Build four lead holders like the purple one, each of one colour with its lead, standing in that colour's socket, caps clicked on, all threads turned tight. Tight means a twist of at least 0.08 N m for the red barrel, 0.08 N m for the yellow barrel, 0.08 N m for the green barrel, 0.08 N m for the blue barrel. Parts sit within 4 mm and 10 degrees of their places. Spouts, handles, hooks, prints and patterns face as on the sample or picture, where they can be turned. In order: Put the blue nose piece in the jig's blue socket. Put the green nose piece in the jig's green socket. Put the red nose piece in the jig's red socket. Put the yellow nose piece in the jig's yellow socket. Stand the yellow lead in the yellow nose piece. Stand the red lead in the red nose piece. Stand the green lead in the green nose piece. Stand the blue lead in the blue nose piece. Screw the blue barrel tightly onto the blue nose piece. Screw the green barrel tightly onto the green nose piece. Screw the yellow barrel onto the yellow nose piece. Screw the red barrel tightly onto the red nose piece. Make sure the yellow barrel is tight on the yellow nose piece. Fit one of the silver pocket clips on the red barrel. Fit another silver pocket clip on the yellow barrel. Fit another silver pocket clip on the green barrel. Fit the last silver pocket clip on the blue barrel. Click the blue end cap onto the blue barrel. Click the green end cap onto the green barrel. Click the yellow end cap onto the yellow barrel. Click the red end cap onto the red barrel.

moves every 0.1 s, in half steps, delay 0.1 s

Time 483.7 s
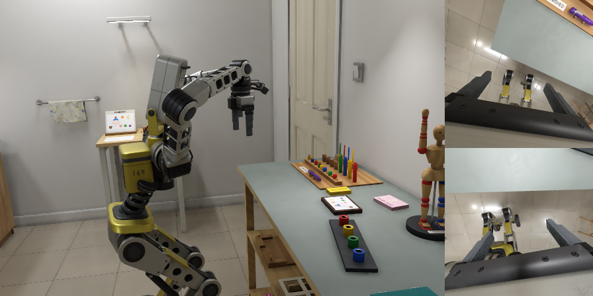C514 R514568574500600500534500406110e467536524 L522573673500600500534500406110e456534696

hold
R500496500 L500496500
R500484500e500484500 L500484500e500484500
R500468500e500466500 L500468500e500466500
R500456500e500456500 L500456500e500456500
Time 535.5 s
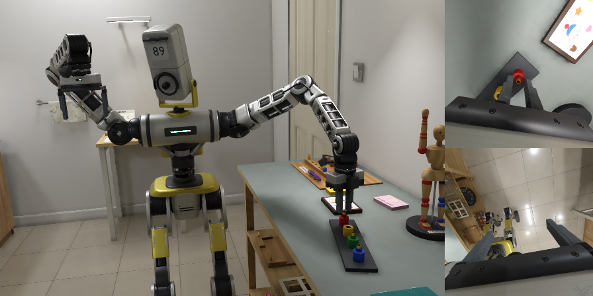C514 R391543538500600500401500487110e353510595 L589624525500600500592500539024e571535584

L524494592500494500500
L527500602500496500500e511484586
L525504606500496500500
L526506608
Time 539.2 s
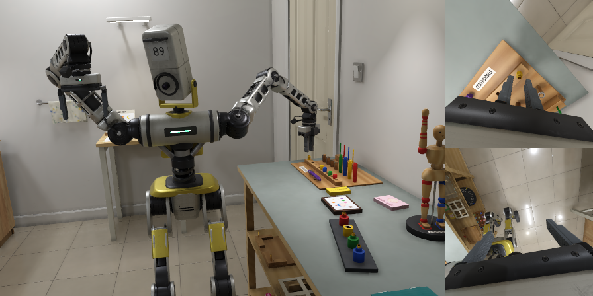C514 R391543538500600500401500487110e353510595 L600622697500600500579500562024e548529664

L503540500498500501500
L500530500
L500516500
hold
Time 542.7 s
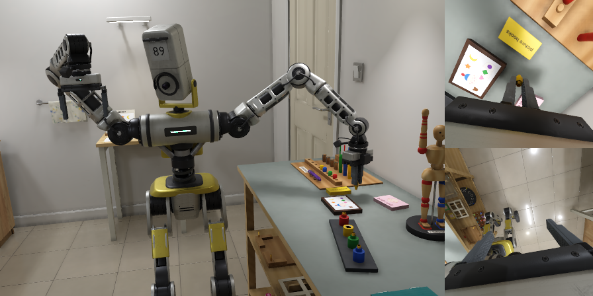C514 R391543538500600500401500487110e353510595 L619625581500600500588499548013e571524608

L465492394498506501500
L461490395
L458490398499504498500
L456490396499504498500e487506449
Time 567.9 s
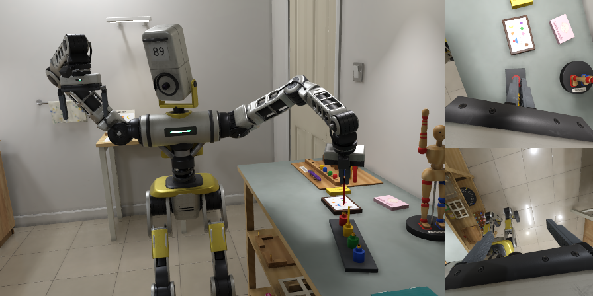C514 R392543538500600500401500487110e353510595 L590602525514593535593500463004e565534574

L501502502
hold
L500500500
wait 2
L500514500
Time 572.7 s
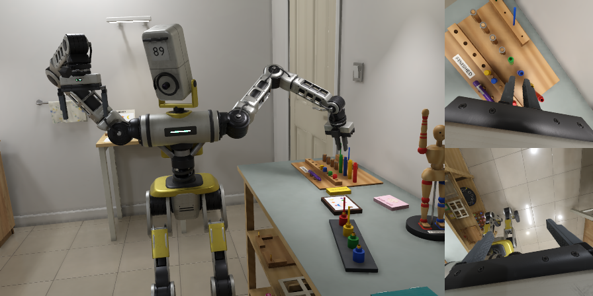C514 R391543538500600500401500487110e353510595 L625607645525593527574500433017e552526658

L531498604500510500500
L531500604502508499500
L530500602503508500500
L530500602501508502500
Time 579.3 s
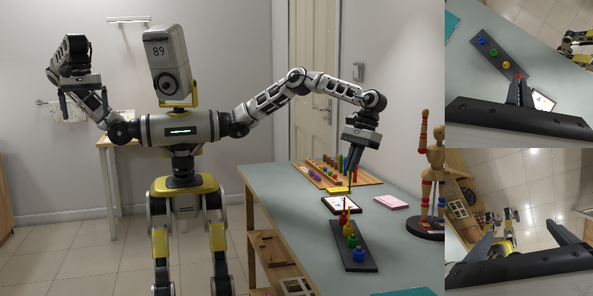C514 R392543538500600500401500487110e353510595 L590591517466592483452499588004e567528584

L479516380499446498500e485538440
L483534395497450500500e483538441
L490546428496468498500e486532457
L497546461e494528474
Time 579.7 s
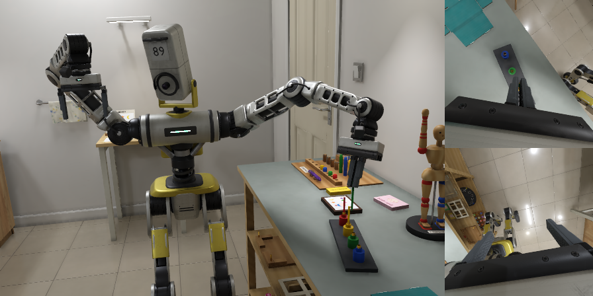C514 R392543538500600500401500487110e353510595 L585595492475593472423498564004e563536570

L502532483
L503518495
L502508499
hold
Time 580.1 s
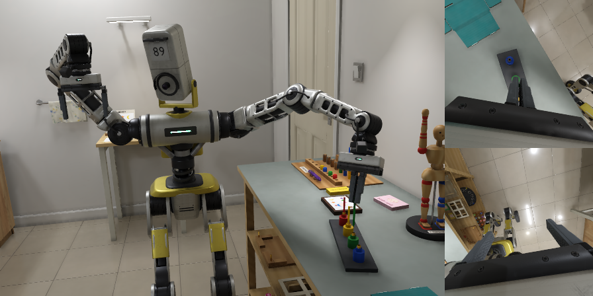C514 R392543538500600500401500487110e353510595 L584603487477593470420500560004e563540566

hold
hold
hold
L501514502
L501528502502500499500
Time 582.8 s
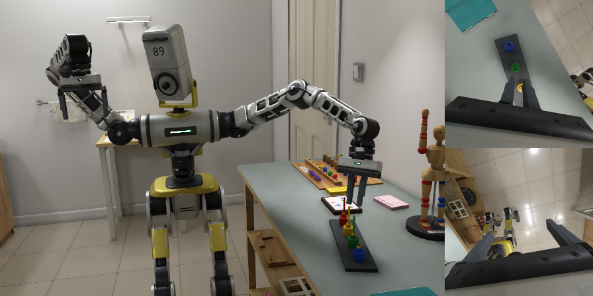C514 R391543537500600500401500487110e353510595 L588607499481595474420500560017e566535574

L532502611509500495500
L534502611509500495500
L534500611509500492500
L534500611509500492500
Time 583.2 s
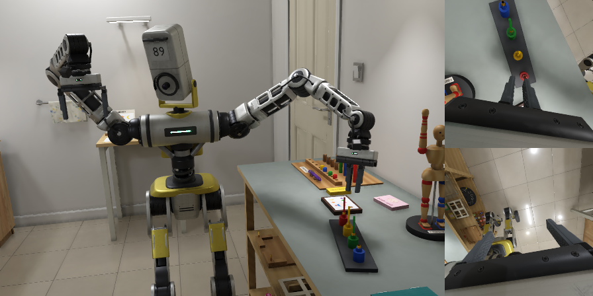C514 R391543538500600500401500487110e353510595 L595607523485597479420500559017e571528593

L534500611511500494500
L536502613511502494500
L536500613511502494500
L536498613511500494500
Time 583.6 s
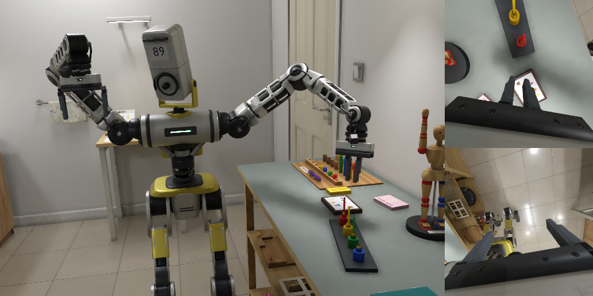C514 R392543538500600500401500487110e353510595 L602608547489598485420500560017e571524609

L536498613509500492500
L536500613509500492500
L536500613511500494500
L536500613511500494500
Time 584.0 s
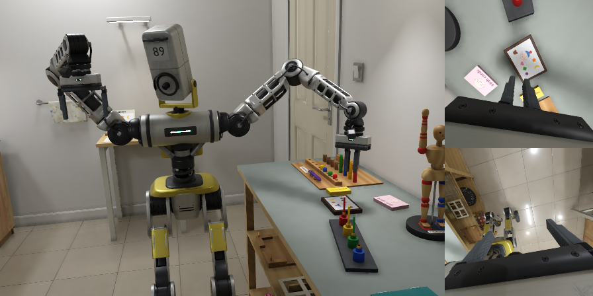C514 R391543538500600500401500487110e353510595 L610608571494599491420500560017e567520621

L536498613509500492500
L534498611509500492500
L534498611509500492500
L536500610509500495500
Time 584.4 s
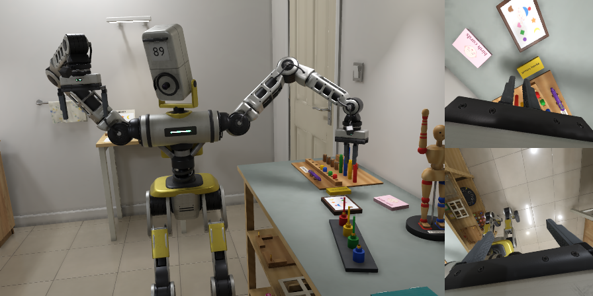C514 R391543538500600500401500487110e353510595 L617608596499600498420500560017e564519630

L534500611509500495500
L534500611509500492500e492510535
L533498610509500492500e495512535
L533500610511500494500e498516530
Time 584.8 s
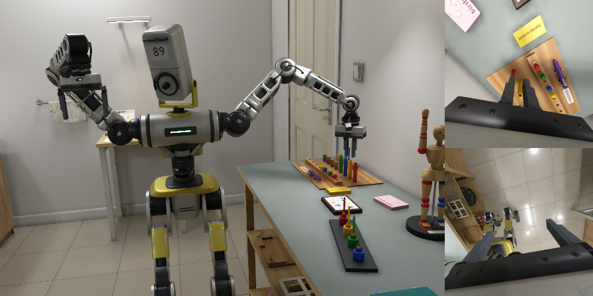C514 R392543538500600500401500487110e353510595 L625608620503600504420500560017e562520638

L533500610511500494500
L533500610508500494500
L534498611508500494500
L534500611509500492500
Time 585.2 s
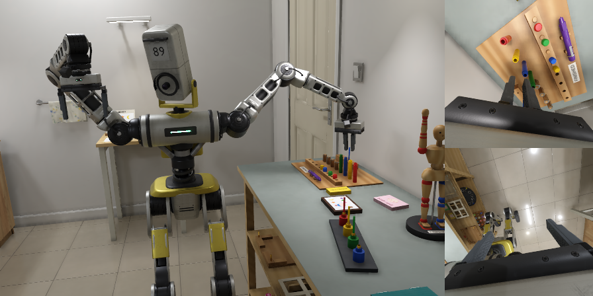C514 R391543538500600500401500487110e353510595 L632607644508599510420500560017e562524645

L533500610509500492500
L533502607508500494500
L530504600507498496500
L524510573507498496500
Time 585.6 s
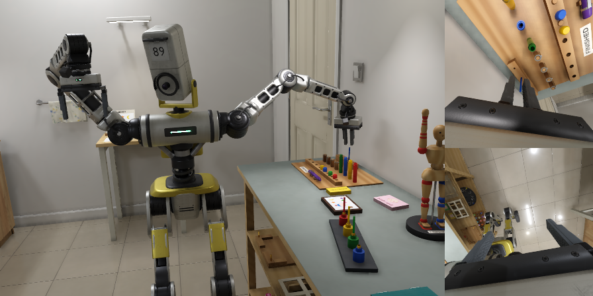C514 R391543538500600500401500487110e353510595 L639608668512598516420500560017e564533650

L517514549506500495500
L509510524
hold
hold
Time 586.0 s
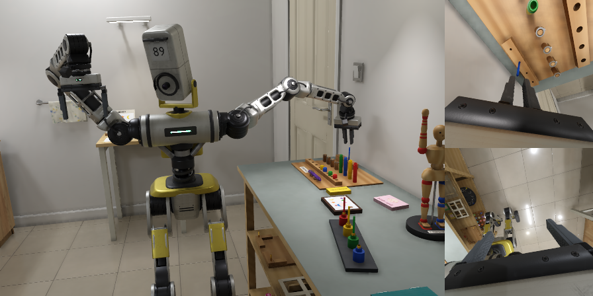C514 R392543538500600500401500487110e353510595 L643610680515597520420500560017e567540652

hold
hold
L503512497
L505526493
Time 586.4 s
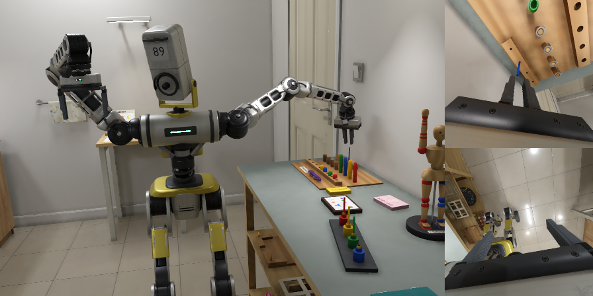C514 R392543538500600500401500487110e353510595 L643610680515597520420500560017e567540652

L503536495
L502536499
L500528500
L500520500
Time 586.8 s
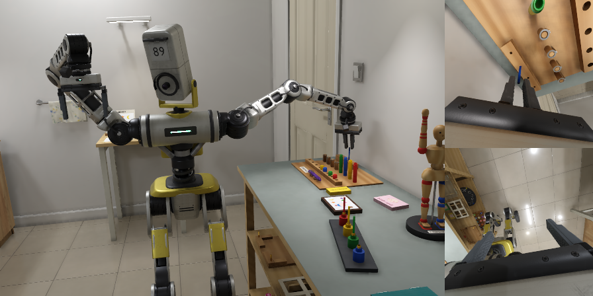C514 R392543538500600500401500487110e353510595 L644616679515597520420500560017e568543652

L499510498
hold
L500500500
L501500502500500500483
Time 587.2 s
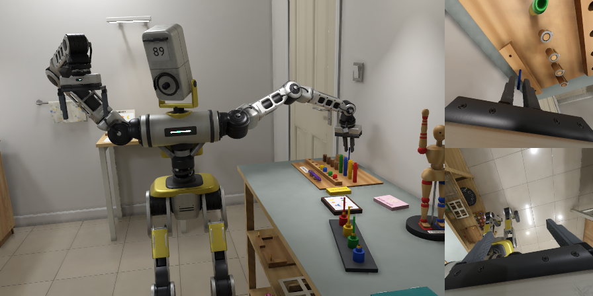C514 R391543538500600500401500487110e353510595 L644619679515597520420500560017e569544652

hold
hold
hold
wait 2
L502486499
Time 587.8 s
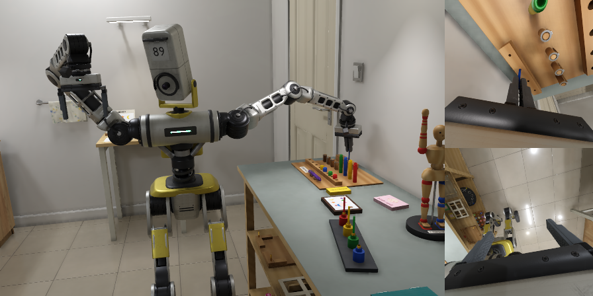C514 R391543538500600500401500487110e353510595 L644619679514597520420500560004e569544652

L502470499
L500456500
L500452500
L500450500
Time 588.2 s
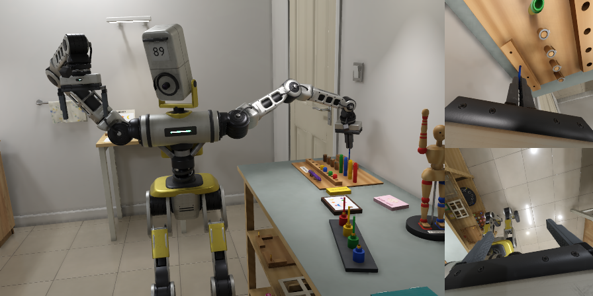C514 R391543538500600500401500487110e353510595 L644614679515597520420500560004e568541651

L498450501
L498458501
L500468500
L500484500
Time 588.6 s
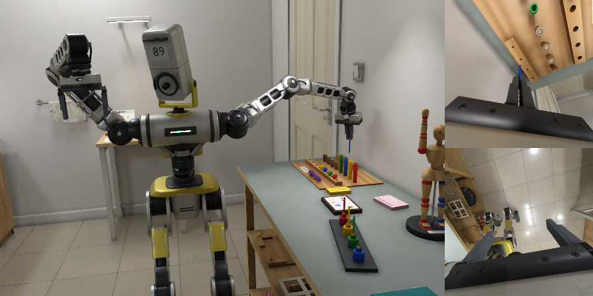C514 R391543538500600500401500487110e353510595 L644603679515597520420500560004e567537651

hold
L500500500
hold
B502500500
B509500500
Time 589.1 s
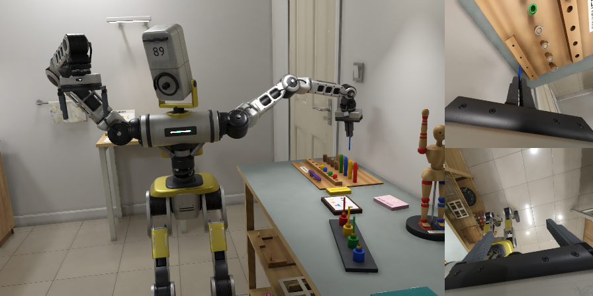C514 R392543538500600500401500487110e353510595 L644601679515597520420500560004e567537650

B523500500
B539500500
B550500500
B555500500
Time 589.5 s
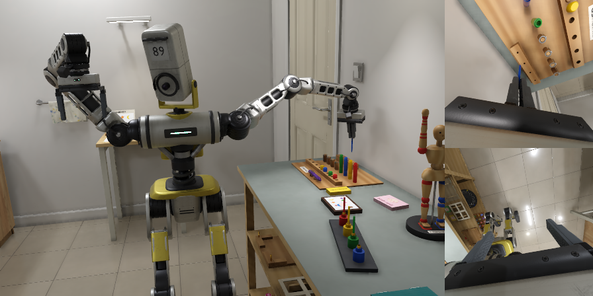C514 R393543529500600499401500487110e354510586 L645601671515597519420500560004e568537641

B554500500
B547500500
B534500500
B518500500
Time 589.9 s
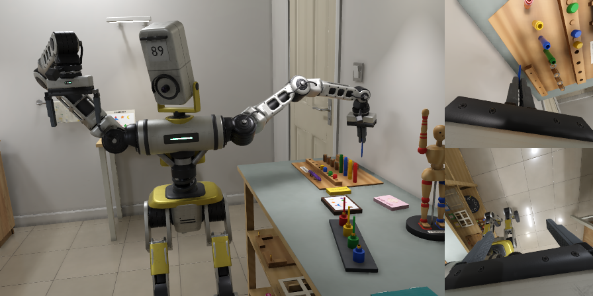C514 R396543505500600500401500487110e357510563 L648601647515597520420500560004e571537618

hold
hold
hold
hold
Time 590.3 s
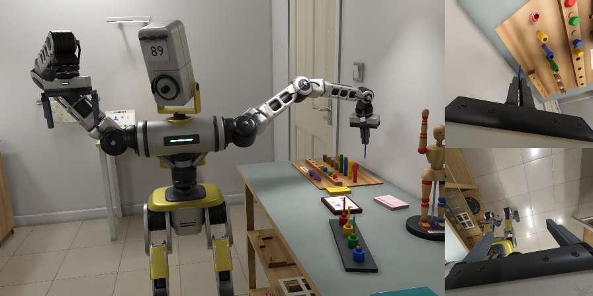C514 R396543501500600500401500487110e358510558 L648601643515597520420500560004e571537614

hold
hold
L492500481
L483500454
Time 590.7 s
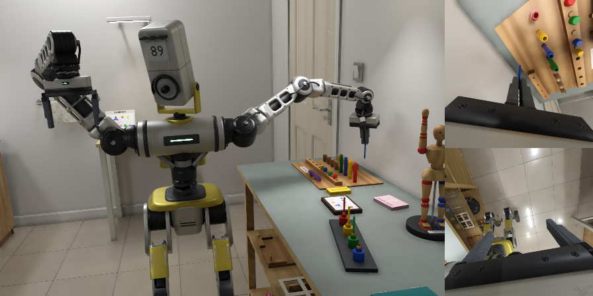C514 R396543501500600500401500487110e358510559 L648601643515597520420500560004e571537614

L470498426
L462500407
L460500398
L459500394
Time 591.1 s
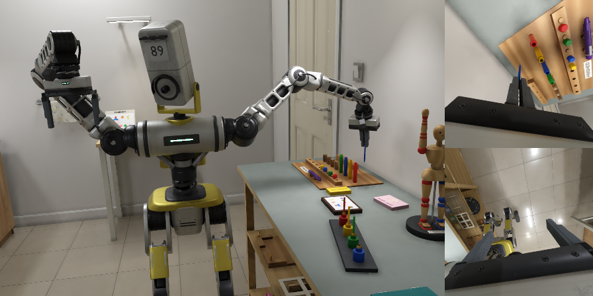C514 R396543501500600500401500487110e358510558 L643601629515597520420500560004e566525610

L459500394
L459500394
L459500394
L459500394e486472457
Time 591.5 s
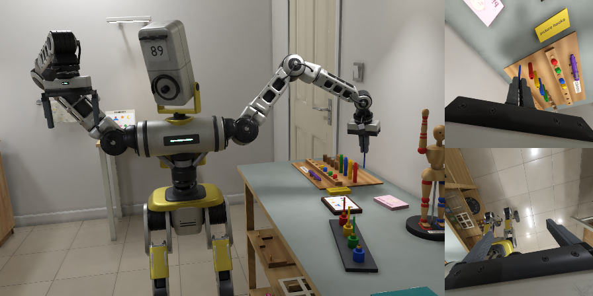C514 R396543501500600500401500487110e358510558 L634601605515597520420500560004e562515600

L459500394
L461500395
L461500395e494486471
L458502395e499494483
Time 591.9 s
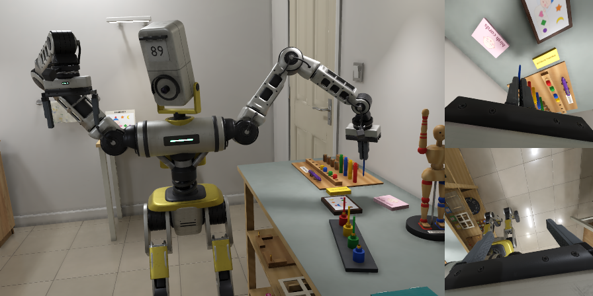C514 R396543501500600500401500487110e358510558 L625601582515597520420500560004e559509589

L458502395e504500483
L459500394e514510489
L461500395e525520495
L461500395e535526492
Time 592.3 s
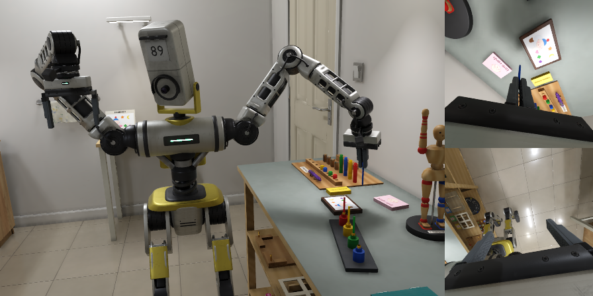C514 R396543501500600500401500487110e358510558 L616601559515597520420500560004e560509585

L461500395e543534486
L459500394e546542478
L459500394e541538461
L461500395
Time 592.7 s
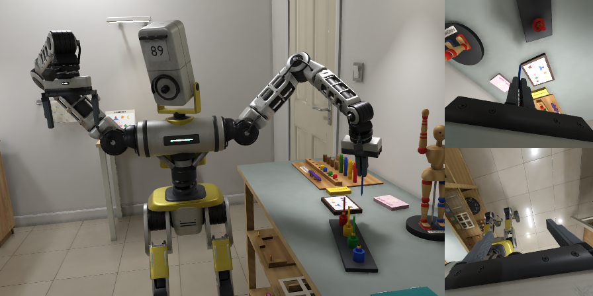C514 R396543501500600500401500487110e358510558 L607601536515597520420500560004e568516582

L461500395
L458500392e505516418
L460500391e502522418
L461500392e498526416
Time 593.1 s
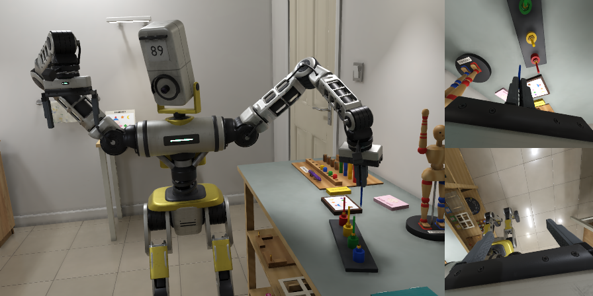C514 R396543501500600500401500487110e358510558 L598601513515597520420500560004e572520566

L459500394e491528414
L458500392499502498500e489534414
L459500394e484540415
L462502400e478542417
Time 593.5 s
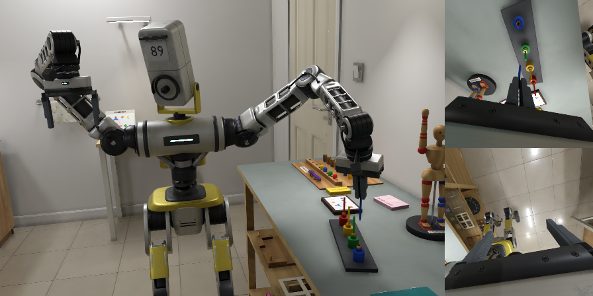C514 R396543501500600500401500487110e358510558 L590601490515597520420500560004e570526547

L468506420498500501500e477538431
L477508441e478528448
L488508466
L492508484
